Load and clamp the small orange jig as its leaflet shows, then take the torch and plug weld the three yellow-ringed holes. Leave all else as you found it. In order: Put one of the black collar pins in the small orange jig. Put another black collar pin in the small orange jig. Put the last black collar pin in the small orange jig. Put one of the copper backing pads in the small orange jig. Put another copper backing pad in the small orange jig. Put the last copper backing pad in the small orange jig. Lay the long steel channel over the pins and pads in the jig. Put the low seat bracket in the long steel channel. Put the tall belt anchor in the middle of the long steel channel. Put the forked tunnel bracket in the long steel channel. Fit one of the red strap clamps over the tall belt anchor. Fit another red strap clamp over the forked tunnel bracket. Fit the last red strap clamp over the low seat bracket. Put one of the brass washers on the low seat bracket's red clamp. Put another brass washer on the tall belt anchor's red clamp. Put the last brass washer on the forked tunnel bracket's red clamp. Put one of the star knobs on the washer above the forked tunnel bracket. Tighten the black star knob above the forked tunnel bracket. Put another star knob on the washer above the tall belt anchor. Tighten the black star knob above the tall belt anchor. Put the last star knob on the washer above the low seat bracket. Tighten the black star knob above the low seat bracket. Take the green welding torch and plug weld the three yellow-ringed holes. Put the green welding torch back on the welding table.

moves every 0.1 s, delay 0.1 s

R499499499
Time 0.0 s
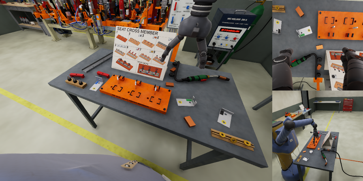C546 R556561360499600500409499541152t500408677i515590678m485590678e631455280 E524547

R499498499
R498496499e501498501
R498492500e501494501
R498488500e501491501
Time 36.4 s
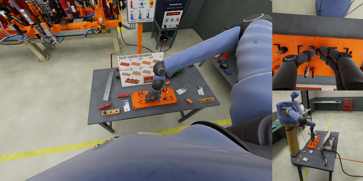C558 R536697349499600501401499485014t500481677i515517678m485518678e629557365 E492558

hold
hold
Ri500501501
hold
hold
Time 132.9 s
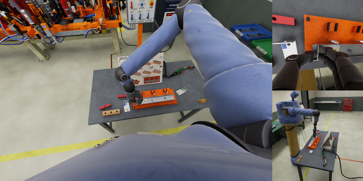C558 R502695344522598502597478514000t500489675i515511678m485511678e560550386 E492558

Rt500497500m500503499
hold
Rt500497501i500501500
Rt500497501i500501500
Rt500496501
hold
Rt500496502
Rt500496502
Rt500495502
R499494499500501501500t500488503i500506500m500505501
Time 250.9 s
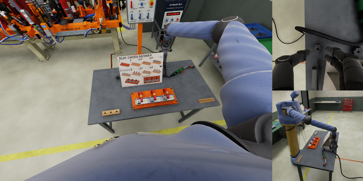C558 R571697466500600500515500401046t500465677i515533678m485533678e610563374 E492558

R500515500
R500507499
hold
R500498498
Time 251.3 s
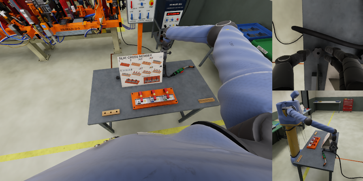C558 R572703466500600499515499401046t500465677i515533678m485533678e607568374 E492558

hold
Rt500504500i500496500m500496500
Rt500505500i500495500m500495500
Rt500505500
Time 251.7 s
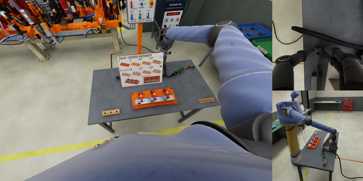C558 R572703466500600500515500401042t500467677i515532678m485532678e608568374 E492558

Rt500505500i500495500m500495500
Rt500505500i500495500m500495500
Rt500505500i500495500m500495500
Rt500505500i500495500m500495500
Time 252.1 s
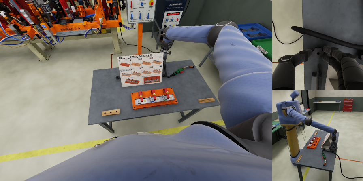C558 R572703466500600500515500401030t500473677i515526678m485526678e608568374 E492558

Rt500501500i500495500m500501500
Rt500504499i500498499m500498499
Rt500511496i500493497m500492497
Rt500519493i500488496m500486496
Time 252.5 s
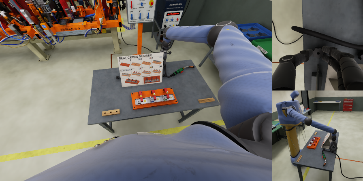C558 R572703466500600500515500401028t500474677i515524678m485525678e608568374 E492558

Rt500515495i500490497m500489497
Ri500489497m500489497
hold
Rm500488496
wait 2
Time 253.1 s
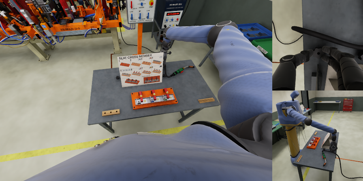C558 R572703466500600500515500401025t500476676i515524678m485524678e608568374 E492558

R499487499
R499474498
R500462495500498500500t500515494i500487496m500487496
R503458489500495500500t500516494e514474497
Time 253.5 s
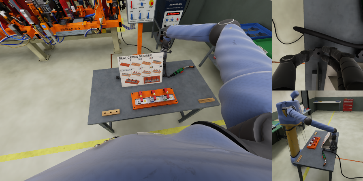C558 R572698466500600500515500401025t500476676i515523678m485524678e609565374 E492558

R508462475500486500500t500517493i500486495m500486495
R515471460500476500500t500519493i500485495m500484495
R520483448499469500500
R522489442499465500500
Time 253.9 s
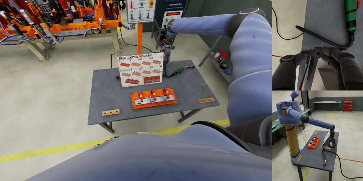C558 R575684457500600501534501406024t500477676i515523678m485524678e624553368 E492558

R521493439499464500500
R521493438499464500500
R520492438499463500500e539486468
R518492438499463500500e537487467
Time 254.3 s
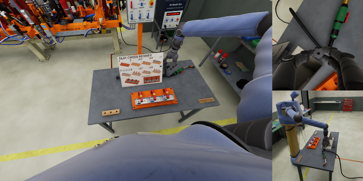C558 R584681433500600501575501434024t500477676i515523678m485524678e644545355 E492558

R510492438499462500500e531490470
R502493438498462499500e527494473
R489493439498463500500e521500478
R480494439498463500500e518509481
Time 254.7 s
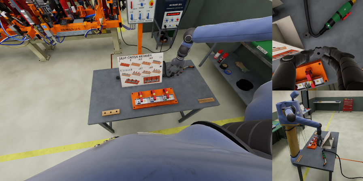C558 R589678408500600501599500483024t500477676i515523678m485524678e658540342 E492558

R475493441499463500500
R473493442499464499500
R472492444499465500500
R474495448499468500500e501499499
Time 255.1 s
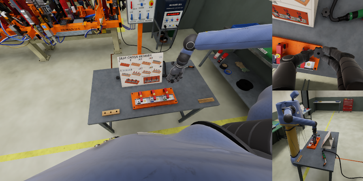C558 R580675383501600501594499535024t500477676i515523678m485524678e664542336 E492558

R480502458499474500500e497501503
R485510470499481500500
R491516483498490500500
R496515494
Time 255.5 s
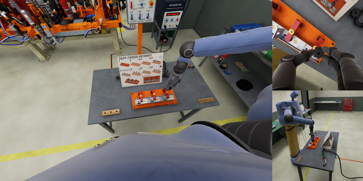C558 R571676366501600501573499568024t500477676i515523678m485524678e663542338 E492558

R499508499
hold
hold
hold
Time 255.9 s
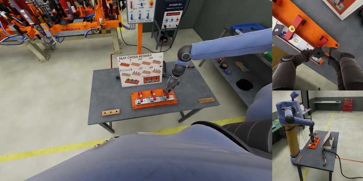C558 R571681364501600499571500570024t500477676i515523678m485524678e661544339 E492558

R499499499
hold
hold
hold
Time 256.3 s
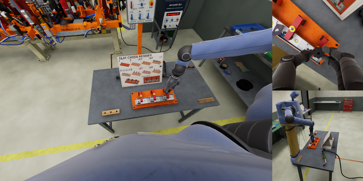C558 R571681364500600499572500570024t500477676i515523678m485524678e661545339 E492558

R498500499
R497502498500500501500
R497503498
R498503499
R499503499
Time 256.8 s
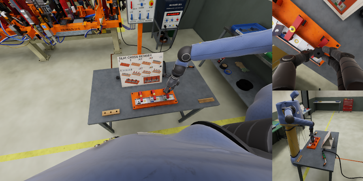C558 R570682364500600499572501570024t500477676i515523678m485524678e661545339 E492558

R499502499
hold
R499499498
R499499498
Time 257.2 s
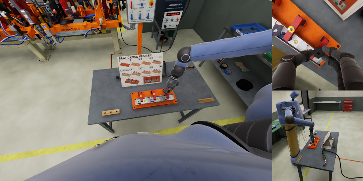C558 R570683364500600499572501570024t500477676i515523678m485524678e661546339 E492558

hold
hold
R499500499500501500500
R499502499500504500500
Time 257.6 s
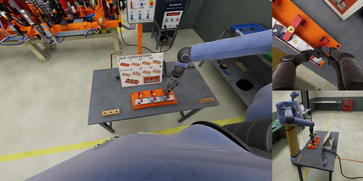C558 R570683364500600500572501570024t500476676i515523678m485524678e661546339 E492558

R499502499500511500500
R499501499500518500500
R498501499500531500500e502504499
R498501499500543500500
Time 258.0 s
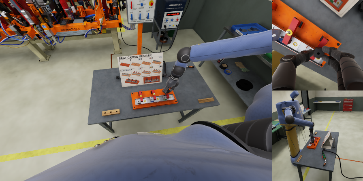C558 R570684365500600500581500559024t500476676i515523678m485524677e661547339 E492558

R498501500500548500500e502505498
R498501500500549500500
R498501500500550500500e503505498
R498501500500550501500
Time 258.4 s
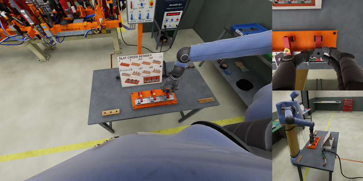C558 R570683365500600500600500498024t500477676i515523678m485524678e661548339 E492558

R499501500500550501500
R499501500500549500500t500518493i500484494e503505497
R499501500500550500500
R498501500500550500500
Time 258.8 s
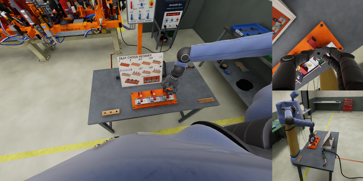C558 R570683366500600500575500433024t500477676i515523678m485524678e662550339 E492558

R499501500500550500500e504505496
R499501500500550500500
R499501500500550500500e504504496
R499501499500549500500
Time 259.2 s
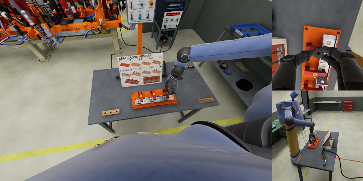C558 R570685366500600500512500401024t500477676i515523677m485524678e662552338 E492558

R499501499500549500500e505505495
R499501499500550500500
R499501499500550500500e503504496
R499501499500550500500
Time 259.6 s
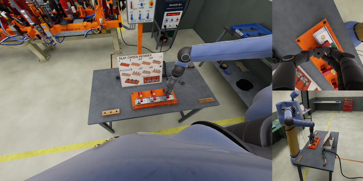C558 R571684366500600500445500417024t500477676i515523677m485524677e663553337 E492558

R499500499500549500500
R499501499500549500500e501504497
R499501499500550500500
R498500499500550500500
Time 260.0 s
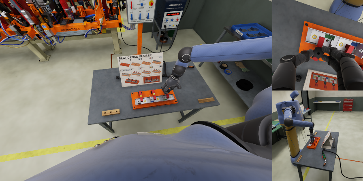C558 R571684365500600500404500473024t500476676i515523677m485524677e664554336 E492558

R498500499500550500500e503505496
R499501499500550500500
R499501499500550500500
R498500499500550500500e502504497
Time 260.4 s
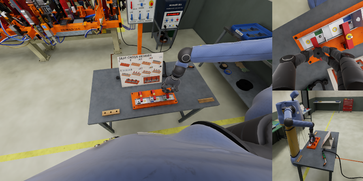C558 R571684365500600500410500543024t500476676i515522677m485523677e665556335 E492558

R498500499499550500500
R498500499499550500500
R498500499500550500500e501502498
R498500499500545500500
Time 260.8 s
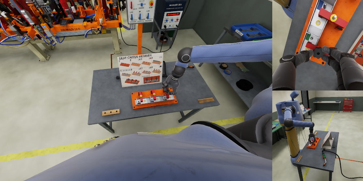C558 R571684365500600499460500591024t500476676i515522677m485523677e665558334 E492558

R498500499500528500500
hold
hold
Ri500486496m500486496
